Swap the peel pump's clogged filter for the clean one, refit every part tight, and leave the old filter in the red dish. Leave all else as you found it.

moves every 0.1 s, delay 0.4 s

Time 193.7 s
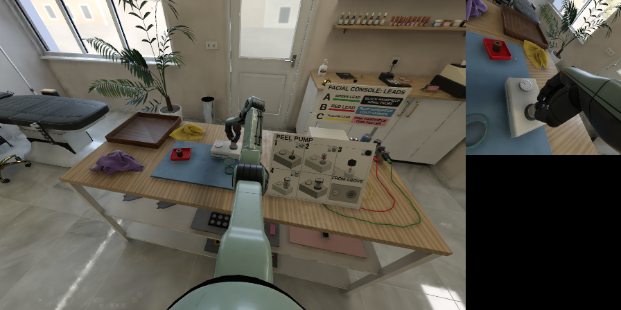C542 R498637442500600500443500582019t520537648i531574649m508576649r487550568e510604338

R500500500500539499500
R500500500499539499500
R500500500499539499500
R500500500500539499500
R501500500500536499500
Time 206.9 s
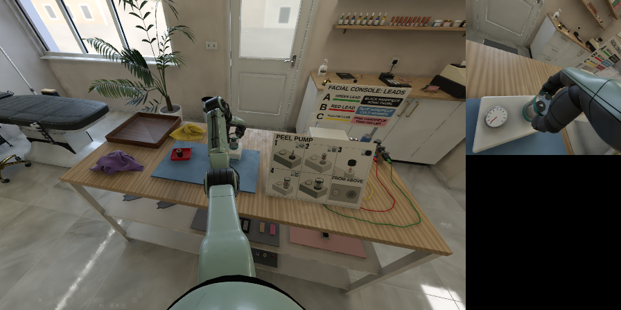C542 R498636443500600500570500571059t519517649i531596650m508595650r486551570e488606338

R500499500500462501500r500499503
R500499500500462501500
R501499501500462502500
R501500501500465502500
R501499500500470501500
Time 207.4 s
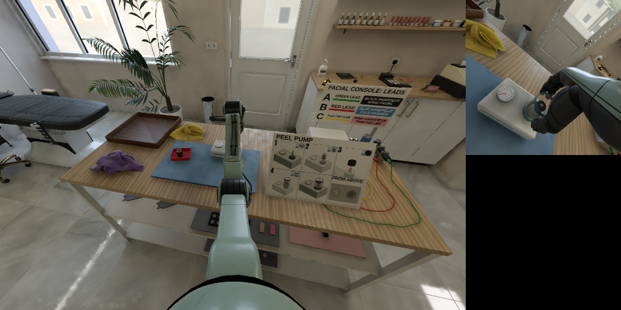C542 R498636442501600500509500600063t519515649i531597650m508597650r486549579e498615334

R500499499500473501500
R500499500500475501500t500502500i500498500m500499500
R500499500500483501500t500505500i500495500m500495500
R500499500500492501500
Rt500505500i500495500m500495500
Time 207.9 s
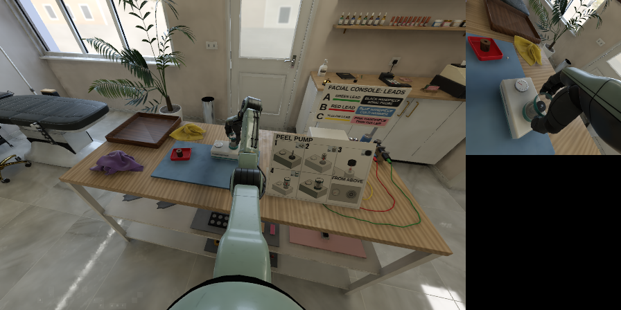C542 R498636443501600500446500584063t519515649i531597650m508597650r487548580e508606338

Rt500504500i500495500m500495500
Rt500504500i500494500m500495500
Rt500499500i500498500m500501500
R500500499500501500500t501505499i500498499m500498499r500500499
R501500499500509500500t501512498i499495499m500495499r500500496
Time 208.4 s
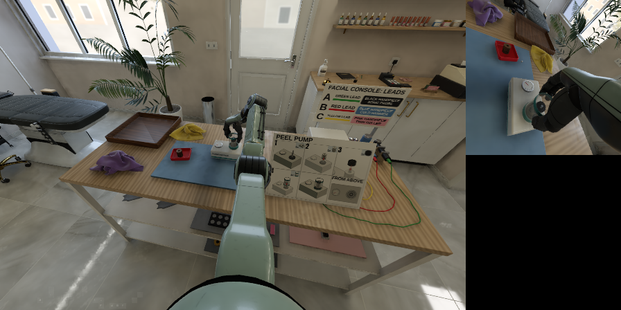C542 R498635443500600500429500571052t519520649i531591650m508591650r487548580e512596341

R500500500499518500500t501516497i499493498m500492498
R500500500500522500500i499492499r500500496
R500500500500523500500t501515498i499491499m500491498r500500497
R500500500500527500500t502515498r500500497
R500500500500533499500r500501497
R500500499499537499500r500501497
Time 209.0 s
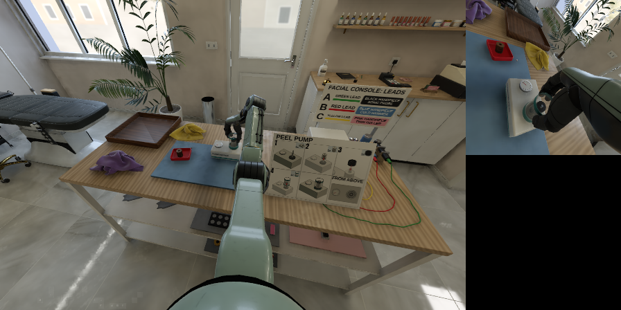C542 R498635443500600500440500580048t519522648i531589650m508590650r487548576e510602339

R500500499499538499500
R500501499500538499500m499492498r500501497
R500500499500539499500
R500500499499539499500
R500501500499537499500r500501498
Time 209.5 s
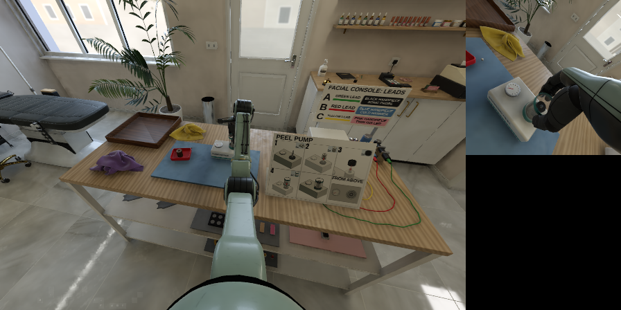C542 R498635443499600500493500600048t519522649i531589650m509589650r487549572e502614335

R500500499499533499500
R500500499499528499500
R500501499499526499500
R500500499499522499500t500509499i500495499m500495499
R500500499500514500500t500502500i500499500m500499500
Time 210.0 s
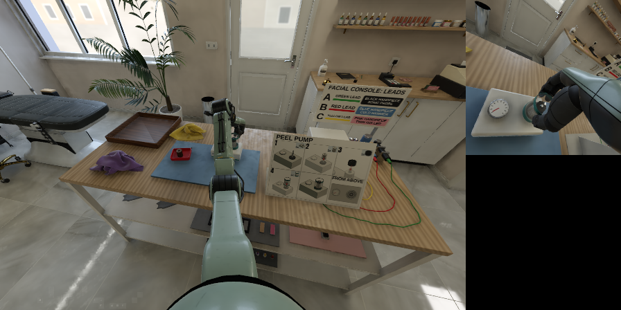C542 R498636443499600501561500579048t520522649i531589650m508589650r487551568e491610336

Rt500499500i500501500m500501500
R500500499499499500500
R500501499499493500500t500499500i500501500m500501500
R500500500500485500500i500501500m500501500
R500500500500479500500t500496500i499504500m500504500
